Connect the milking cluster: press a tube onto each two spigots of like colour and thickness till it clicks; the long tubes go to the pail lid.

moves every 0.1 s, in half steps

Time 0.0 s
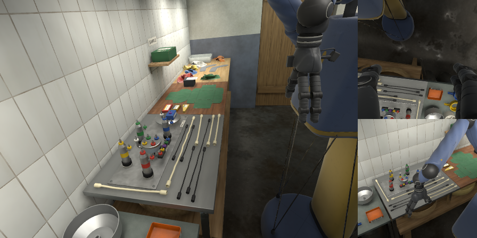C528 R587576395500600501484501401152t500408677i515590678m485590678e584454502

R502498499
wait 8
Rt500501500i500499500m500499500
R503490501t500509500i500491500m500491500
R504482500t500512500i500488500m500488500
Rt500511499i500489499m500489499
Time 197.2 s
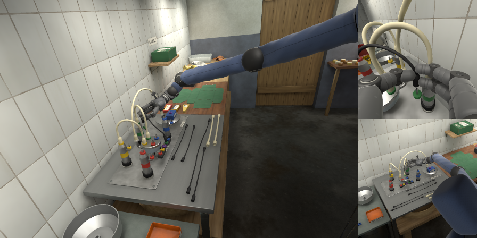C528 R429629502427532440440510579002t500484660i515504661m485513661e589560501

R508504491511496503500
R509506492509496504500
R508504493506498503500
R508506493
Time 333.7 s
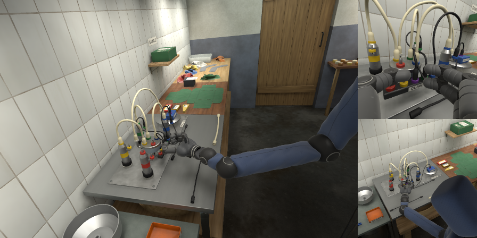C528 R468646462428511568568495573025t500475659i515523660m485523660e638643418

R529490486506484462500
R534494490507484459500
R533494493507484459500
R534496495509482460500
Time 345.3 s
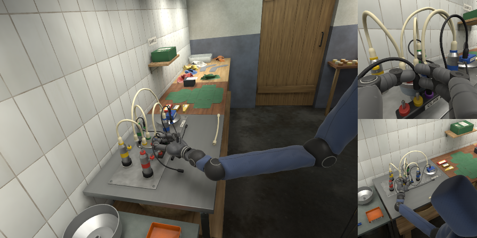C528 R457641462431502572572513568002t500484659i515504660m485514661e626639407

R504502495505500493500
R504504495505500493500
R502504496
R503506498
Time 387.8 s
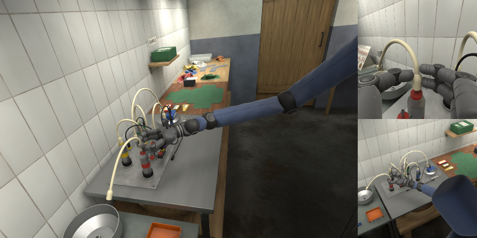C528 R439626431407505465465503594010t500482659i515512660m485517661e628616482

R502508499
R503510501t500510495i500493496m500489495
R503512501t500512493i500491495m500488494
R502516499t500514492i500490494m500486493
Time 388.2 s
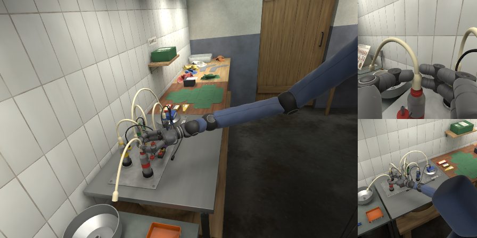C528 R439628431407505465465504594010t500482659i515512660m485517661e628617482

R502512499t500516491i500489494m500485492e494496501
R503516501t500517490i500488493m500483491e497496502
R503518501t500519488i500487492m500482490e496500498
R502522499i500487492e497504495
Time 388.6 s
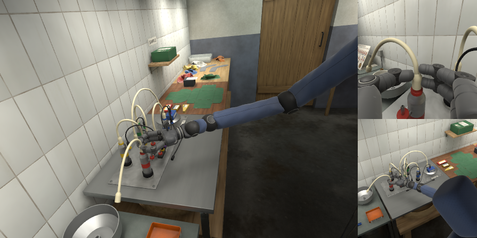C528 R439629430407504465465503594009t500482658i515511659m485517661e628616482

R502524499e499504494
R503528501t500519489e501506493
R503524501
R503528501
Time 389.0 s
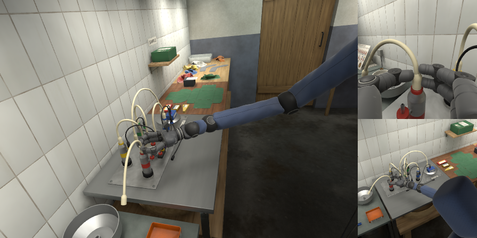C528 R439630430406504465465503594009t500482658i515511659m485517661e628616481

R503532501
R503534501
R503538501
R503542501
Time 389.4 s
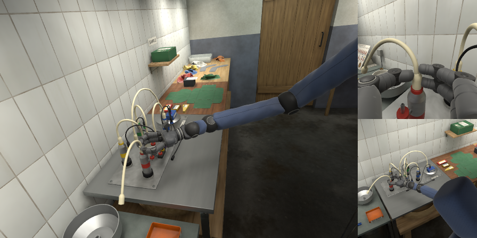C528 R439630430406504465465503594009t500482658i515511659m485517661e627616481

R500500500
hold
hold
R503502501
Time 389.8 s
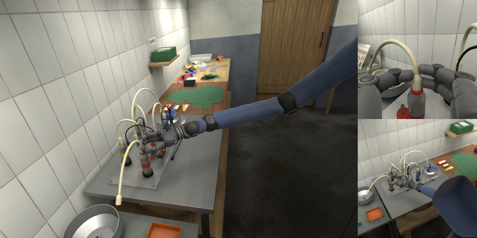C528 R439630430407505465465504594009t500482658i515510659m485517660e628617481

hold
hold
R505496501
R505492501500500500500
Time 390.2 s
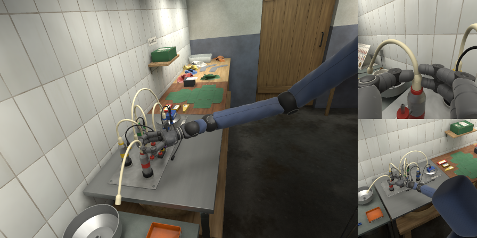C528 R439630430407505465465504594009t500482658i515510659m485517661e628617481

hold
hold
R503490501
hold
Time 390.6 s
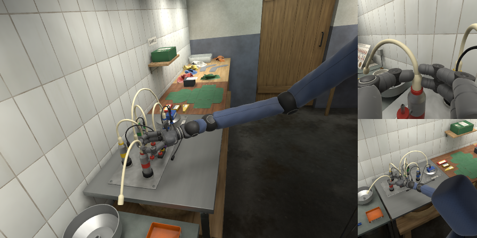C528 R439629430407506465465504594009t500483658i515510659m485517661e628616482

hold
hold
hold
hold
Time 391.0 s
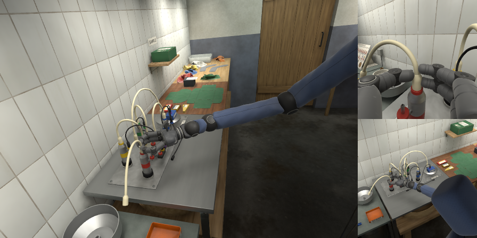C528 R439629430407505465465504594009t500483658i515510659m485517661e628616482

hold
hold
hold
hold
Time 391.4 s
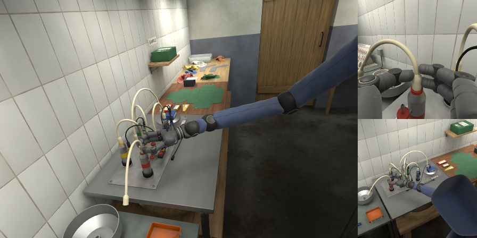C528 R439629430407505465465504594009t500483658i515510659m485517661e629617482

hold
hold
hold
R503490501
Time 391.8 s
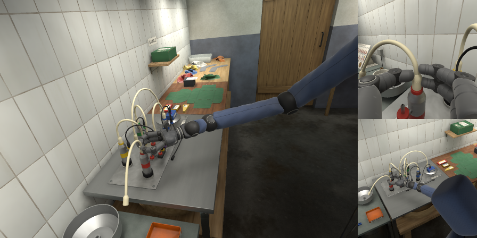C528 R439629430407505465465504594009t500483658i515510659m485517661e629617482

hold
hold
hold
hold
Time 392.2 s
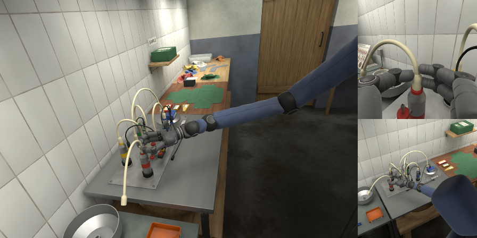C528 R439629430407505465465504594009t500483658i515510659m485517661e629617482

hold
hold
hold
hold
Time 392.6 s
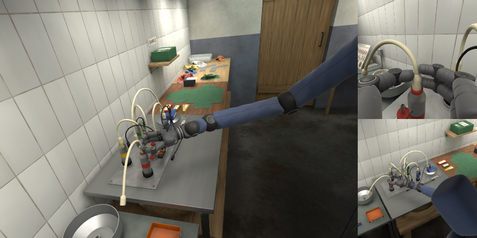C528 R439629430407505465465504594009t500483658i515510659m485517661e629617482

hold
hold
hold
R503496498
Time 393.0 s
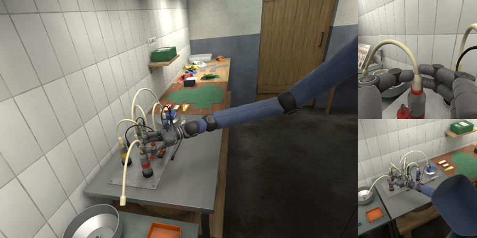C528 R439629430407505465465504594009t500483658i515510659m485517661e629617482

hold
hold
hold
hold
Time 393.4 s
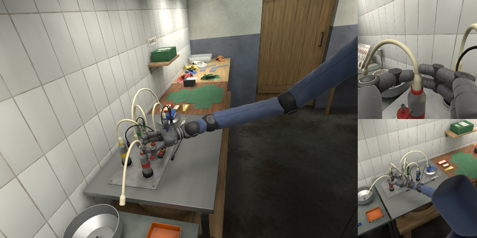C528 R439629430407505465465504594009t500483658i515510659m485517661e628617481

R503492501t500513492i500493495m500487493
R503490501t500501498i500504499m500498497
Rt500492501i500513501m500507499
R503490501t500490502i500514501m500508499
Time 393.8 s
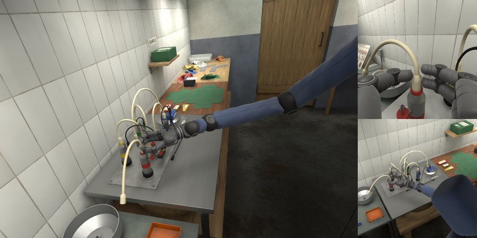C528 R439629431407505465465504594019t500478659i515518659m485520660e629617482

R504492500t500491502m500508500
Rt500496499i500505500m500504500
Rt500500499i500501500m500501500
Rt500501499
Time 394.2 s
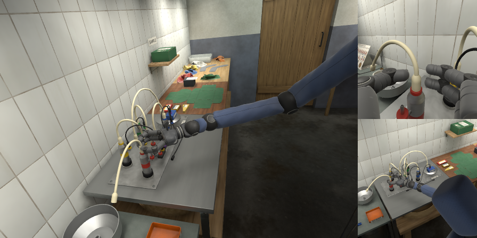C528 R440628431407505465465504594031t500473659i515526660m485526660e629616482

hold
hold
hold
hold
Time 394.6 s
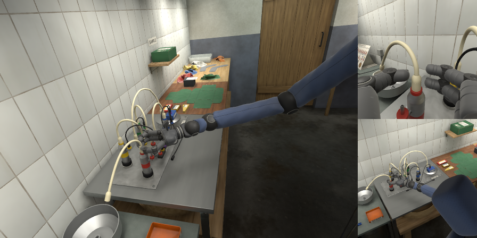C528 R440629431407505465465504594030t500473658i515526660m485526660e629616482

R506494499
R510492501
R515488503
R519484505
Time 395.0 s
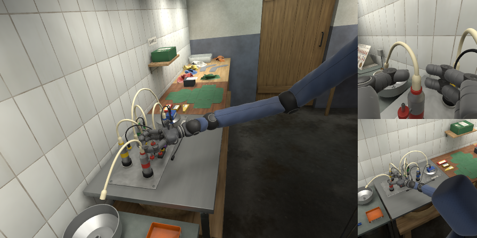C528 R442627432407505465465504594030t500473658i515526660m485526660e630616483

R525480507
R529478506
R532476503
R529468495498502501500t500499500i500501500m500501500
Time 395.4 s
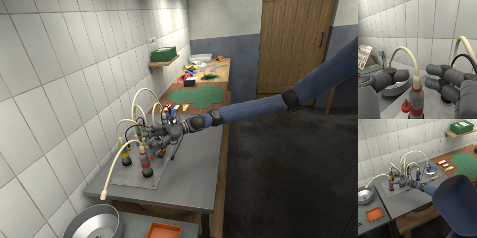C528 R447623433406505465465504594030t500473658i515526660m485526660e635616487

R527466471495506499500e517508497
R524468445489510497500t500496500i500504500m500503500
R516484419484512496500t500496500i500504500m500504500
R508510405477514497500m500503500
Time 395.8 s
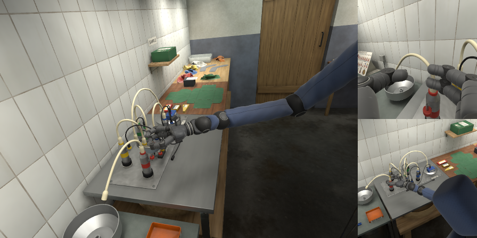C528 R451619421404505471472514595037t500469659i515529660m485529660e638621481

R501530401473514497500t500496500i500504500m500505500e497564394
R498542404472514495500e497558389
R496548408471514494500e495550386
R495552411471514494500m500501500e495546383
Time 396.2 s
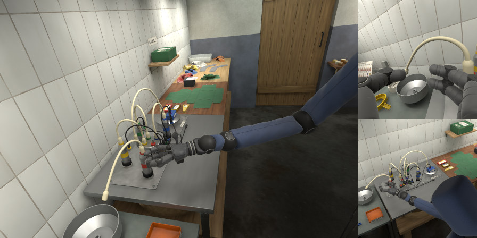C528 R450627404402504479481532593044t500466658i515532660m485533660e638633458

R493552412474514494500e493540382
R492552410475512493500e491532383
R491548411477512492500e488522390
R490544418477512492500e485516396
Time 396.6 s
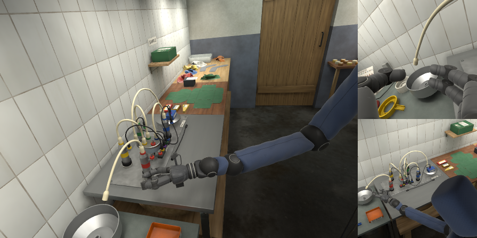C528 R448638385401506487491549586045t500466659i515533660m485533660e637640434

R487536429480510493500
R484526440483508491500
R481514458486508492500
R479510471490506494500
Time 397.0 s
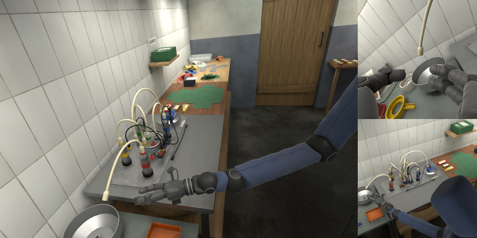C528 R444645372401511492501561579045t500466659i515533660m485533660e634642417

R487504485494504497500
hold
hold
hold
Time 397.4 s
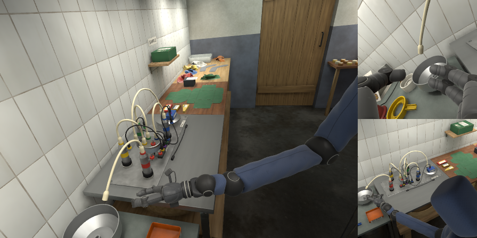C528 R442646371401512493502563578045t500466659i515533660m485533660e632641413

hold
hold
R480492502502502503500t500502500i500499500
R457488509505506504500t500506499i500496499m500496499e451482491
R437482519507508505500t500503500i500497500m500497500e435474491
